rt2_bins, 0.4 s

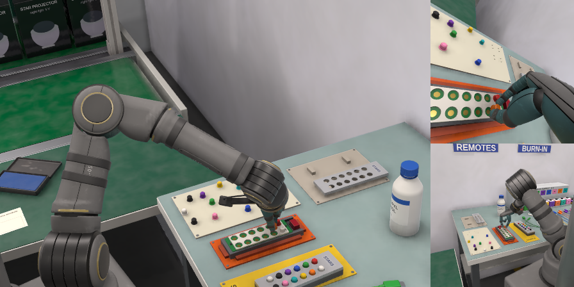R 468 -17 45, 1 1 -100, 77 64 2, 2, tips 13 29 104, 13 51 105, 6 37 60. Base. Camera -159 -921 965, 41 73 -55, 84 -53 -8

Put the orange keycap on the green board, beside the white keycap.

0 128 128 119 128 128 128 248 128 126 128 128 130 129 128 128 128 128 128 128
